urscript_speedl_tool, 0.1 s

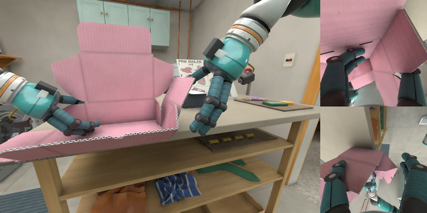R 64 65 266, -53 82 21, 15 34 -93, 126, tips 0 -75 146, 12 72 147, -12 72 147. L -193 117 312, 61 58 54, -38 -38 84, 45, tips 0 34 145, 12 -27 144, -12 -28 146. Base. Head -13 15. Camera 149, 0 25 97, 100 0 0

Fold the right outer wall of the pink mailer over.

speedl(in_tool([-0.111, 0.009, 0.060, 0.29, 0.27, 0.10]), a=5) # right
rq_move(0) # right
set_thumb([0.000, 0.000, 0.000]) # right
set_index([0.000, 0.000, 0.000]) # right
set_middle([0.000, 0.000, 0.000]) # right
speedl(in_tool([0.000, 0.000, 0.000, 0.00, 0.00, 0.00]), a=5) # left
rq_move(163) # left
set_thumb([0.000, 0.000, 0.000]) # left
set_index([0.000, -0.011, 0.006]) # left
set_middle([0.000, 0.000, 0.000]) # left
set_base([0.000, 0.000, 0.00])
set_head([0.00, 0.00])
